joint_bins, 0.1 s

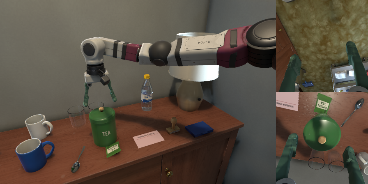R joints 51 60 31 -141 100 -122, 482 -532 201, 0 0 -100, 100 -5 0, 100. L joints 53 7 64 12 -114 13, 562 212 143, 0 0 -100, 0 100 0, 100. Torso joints 793. Camera 542 59 506, -32 -84 -43, -93 37 -2

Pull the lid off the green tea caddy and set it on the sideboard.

125 126 125 128 123 127 155 128 128 128 128 128 128 255 128
